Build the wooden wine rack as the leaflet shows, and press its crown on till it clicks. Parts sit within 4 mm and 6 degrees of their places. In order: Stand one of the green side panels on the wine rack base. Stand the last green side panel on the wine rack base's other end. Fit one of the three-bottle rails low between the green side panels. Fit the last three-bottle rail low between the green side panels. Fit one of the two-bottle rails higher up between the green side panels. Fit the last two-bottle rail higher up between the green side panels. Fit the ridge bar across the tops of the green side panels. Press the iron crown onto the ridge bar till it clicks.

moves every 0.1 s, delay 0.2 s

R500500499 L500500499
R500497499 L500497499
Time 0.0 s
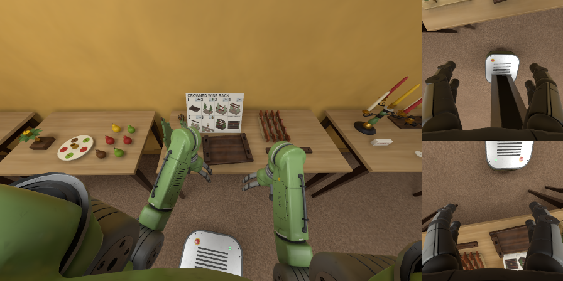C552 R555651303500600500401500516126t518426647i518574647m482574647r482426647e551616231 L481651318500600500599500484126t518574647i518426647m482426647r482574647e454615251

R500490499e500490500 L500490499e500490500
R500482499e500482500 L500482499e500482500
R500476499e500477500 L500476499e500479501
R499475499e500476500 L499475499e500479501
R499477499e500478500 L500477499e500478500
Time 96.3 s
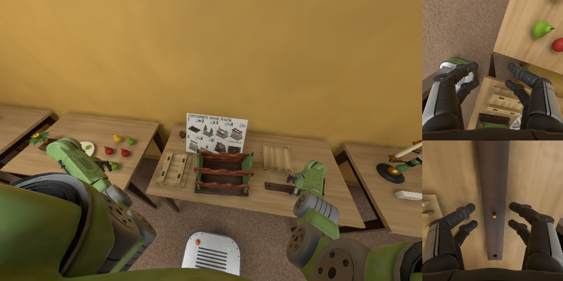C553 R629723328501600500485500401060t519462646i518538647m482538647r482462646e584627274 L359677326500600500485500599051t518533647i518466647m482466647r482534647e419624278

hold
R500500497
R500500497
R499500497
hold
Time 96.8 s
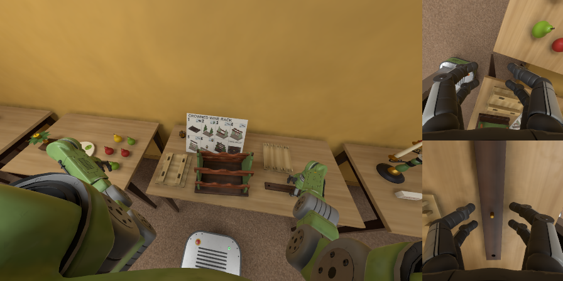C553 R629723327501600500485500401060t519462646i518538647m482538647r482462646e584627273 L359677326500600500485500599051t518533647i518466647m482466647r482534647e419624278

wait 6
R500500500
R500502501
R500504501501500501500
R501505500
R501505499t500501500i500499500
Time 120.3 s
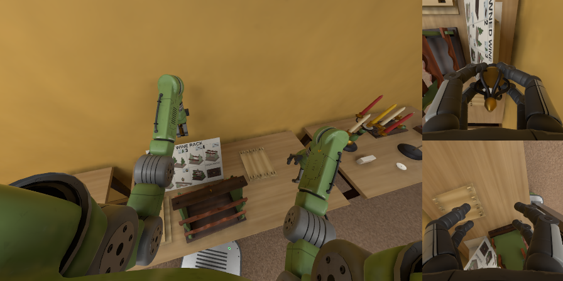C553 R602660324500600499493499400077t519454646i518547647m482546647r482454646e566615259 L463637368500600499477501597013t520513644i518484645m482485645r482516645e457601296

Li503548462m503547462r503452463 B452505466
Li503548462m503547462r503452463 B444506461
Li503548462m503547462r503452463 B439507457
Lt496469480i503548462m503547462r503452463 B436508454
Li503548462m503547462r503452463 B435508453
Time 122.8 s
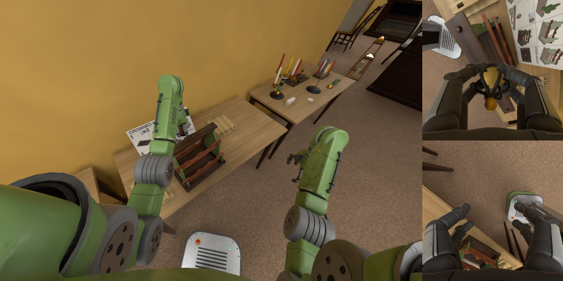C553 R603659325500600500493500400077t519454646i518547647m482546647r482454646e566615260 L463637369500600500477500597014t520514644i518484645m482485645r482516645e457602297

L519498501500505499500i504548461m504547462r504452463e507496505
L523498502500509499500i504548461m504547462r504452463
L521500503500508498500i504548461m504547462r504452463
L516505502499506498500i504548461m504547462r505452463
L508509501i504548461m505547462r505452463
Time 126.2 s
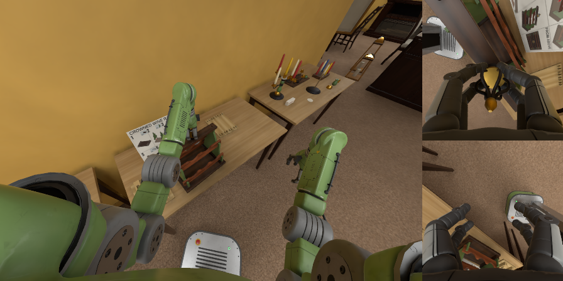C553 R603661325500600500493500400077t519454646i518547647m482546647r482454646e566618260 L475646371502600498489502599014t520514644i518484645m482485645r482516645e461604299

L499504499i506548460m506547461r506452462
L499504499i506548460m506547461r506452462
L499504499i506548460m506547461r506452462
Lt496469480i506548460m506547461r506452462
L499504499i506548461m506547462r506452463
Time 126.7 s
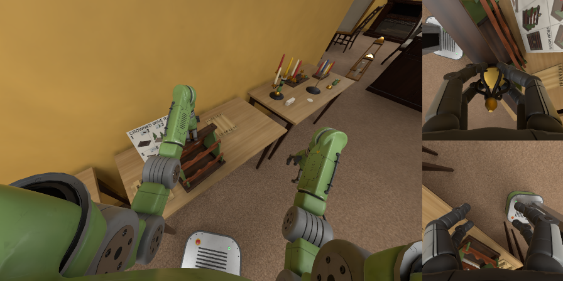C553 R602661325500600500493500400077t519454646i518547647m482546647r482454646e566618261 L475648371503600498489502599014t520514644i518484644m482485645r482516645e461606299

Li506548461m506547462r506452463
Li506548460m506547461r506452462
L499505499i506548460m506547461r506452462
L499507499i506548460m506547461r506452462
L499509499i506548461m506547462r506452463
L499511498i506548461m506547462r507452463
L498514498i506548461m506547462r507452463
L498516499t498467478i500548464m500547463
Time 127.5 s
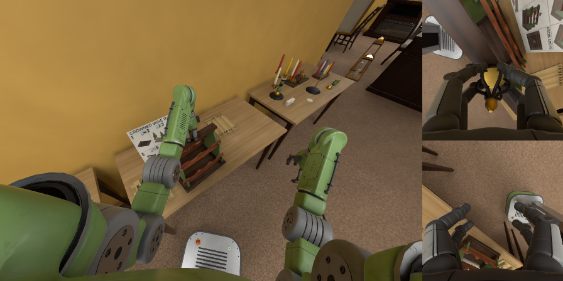C552 R603661326500600500493500400077t519454646i518547647m482546647r482454646e566618261 L475648372503600499489502599014t520514644i518484644m482485645r482516645e461606299

L498518499
L498520499
L498523499
L498525499
L498528499
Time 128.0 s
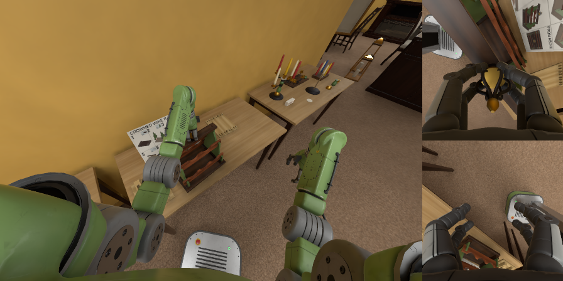C552 R602661326500600500493500400077t519454646i518547647m482546647r482454646e566618263 L475649373503600499489501599013t521514644i518484644m482486644r482516645e461607301

L498530499
L499502504499500500500
hold
hold
hold
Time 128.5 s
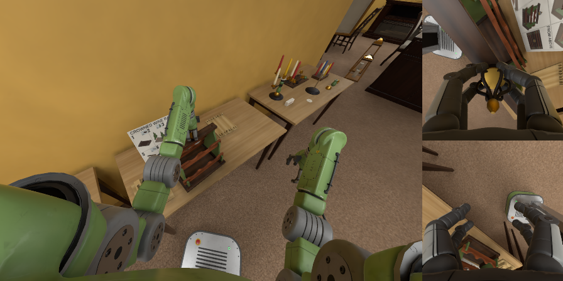C552 R603661327500600500493500400077t519454646i518547647m482546647r482454646e566618263 L475649373504600498489503599012t521513643i518484644m482485644r482516645e461606302

hold
R498499498
hold
hold
L497502501
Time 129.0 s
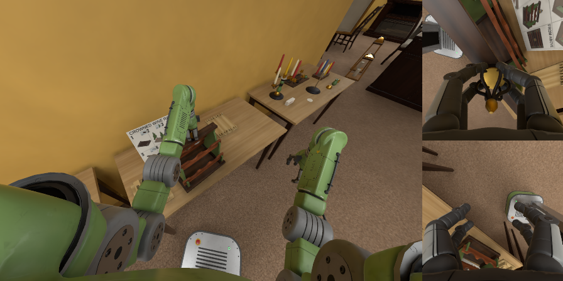C552 R602661326500600500493500400077t519454646i518547647m482546647r482454646e565618261 L475648372504600498490503599012t521512643i518484645m482485644r482516645e461606300

hold
L496502500
L495502499
L495502498
L495502498
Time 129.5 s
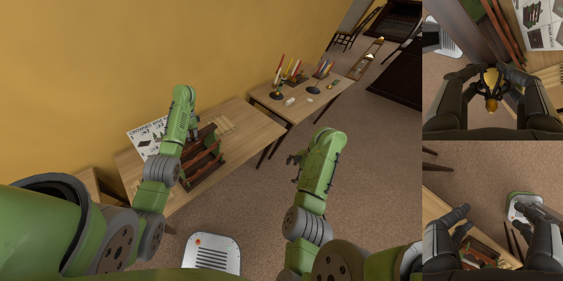C552 R602661326500600500493500400077t519454646i518547647m482546647r482454646e566618261 L475648372504600498490503599012t521512643i518484645m482485644r482516645e461606300

hold
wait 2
Lt498481491i500531484m500530484r500469484
L497501500t500498499i500503499m500504499r500497499
Lt500501500i500499500m500499500r500501500
Lt500501500i500499500r500502500
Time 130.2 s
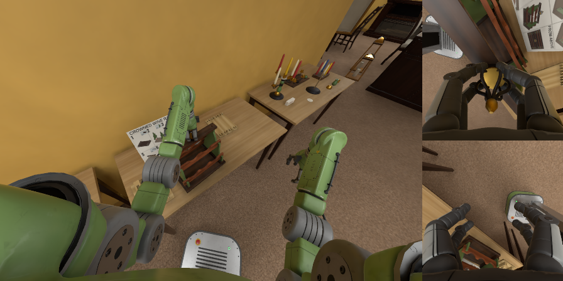C552 R602661326500600500493500400077t519454646i518547647m482546647r482454646e566618261 L475648371504600498490502599013t521513644i518484645m482485645r482516645e461606299

Lt499502500i500499500m500499500r500502500
Lt499503500i500499500r500502500
Lt499511501i500492501m500492500r500509501
L498499499t498508502i500495501m500495501r500505501
L498492499t498511502i500488501m500489501r500510501
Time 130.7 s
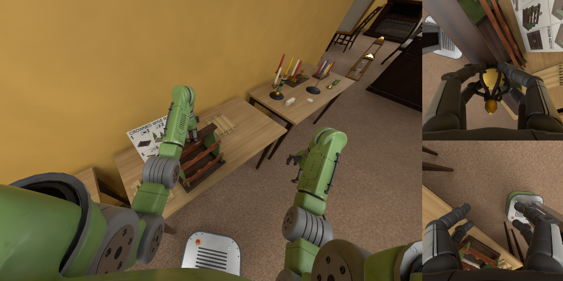C553 R602661325500600500493500400077t519454646i518547647m482546647r482454646e566618261 L475649371504600498489502599020t521517644i518480645m482480646r482520645e461607299

L499484499t498512502i500484501m500488501r500511501
Re500501501 L500475499t499516501i500483501m500484501r500516501e500480502
L501472498t500515500i500486500m500486500r500515500
L507477498t500510500
L515484498501500501500
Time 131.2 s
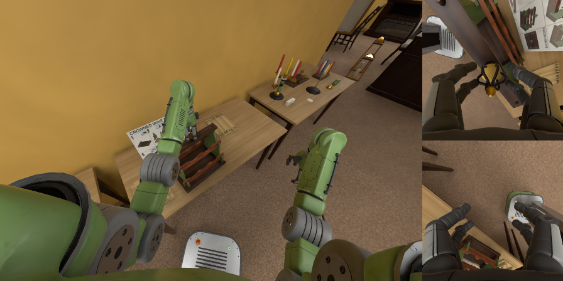C553 R603662325500600500493500400077t519454646i518547647m482546647r482454646e566619260 L474642371504600499489502599059t519537647i518462647m482463647r482536647e461603299

L527490497
L537495493m500499500
L543498486
L545499480500500501500
L544501472
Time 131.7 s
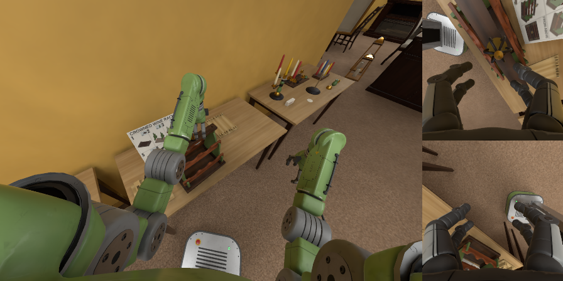C553 R603662325500600500493500400077t519454646i518547647m482546647r482454646e566619260 L488636369502600500489501599071t519544647i518456646m482457647r482544646e466598299

L541502466
L538502464501500500500
L537502464
L537503465500500501500
L539503467
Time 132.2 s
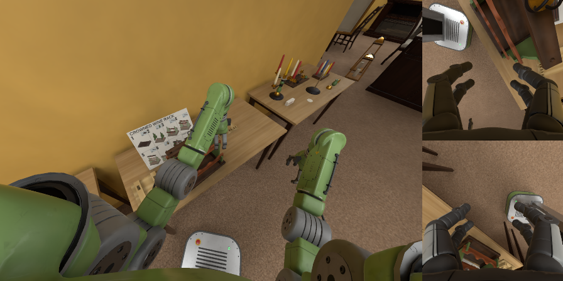C553 R602662325500600500493500400077t519454646i518547647m482546647r482454646e566619260 L509637356501600501489499599071t519544647i518456646m482457647r482544646e475601291

L541503469
L541502470
L538501472500500500500
L533501475
L524501480
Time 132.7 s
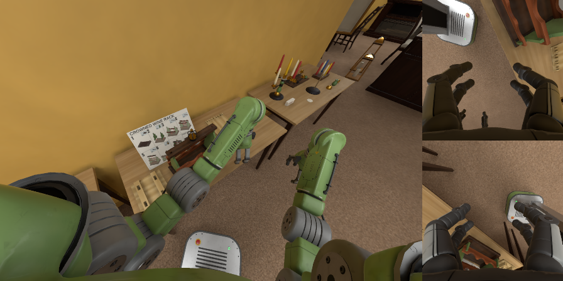C553 R602662325500600500493500400077t519454646i518547647m482546647r482454646e566619261 L533638337499600501489499599071t519544647i518456646m482457647r482544646e483603284

L515500486
L506500493
L501500497
hold
hold
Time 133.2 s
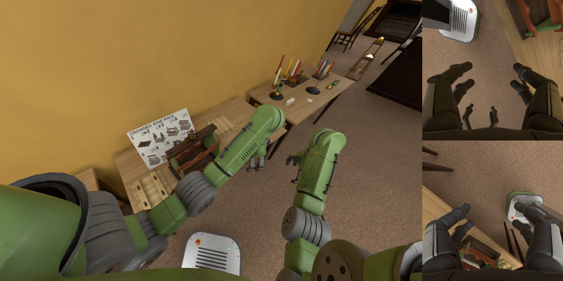C553 R602662326500600500493500400077t519454646i518547647m482546647r482454646e566619261 L543639330499600501489499599071t519544647i518456646m482457647r482544646e489604281

hold
hold
L498499499
hold
hold
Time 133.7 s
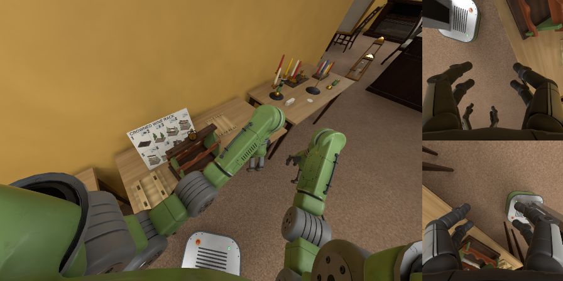C553 R602662325500600500493500400077t519454646i518547647m482546647r482454646e566619261 L543639329499600501489499599071t519544647i518456646m482457647r482544646e489604281

hold
hold
hold
hold
hold
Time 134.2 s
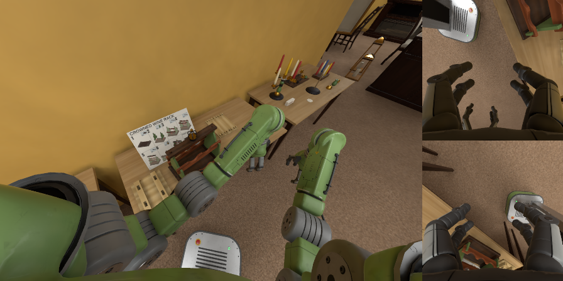C553 R602662325500600500493500400077t519454646i518547647m482546647r482454646e566619261 L543639330499600501489499599071t519544647i518456646m482457647r482544646e489604281

done
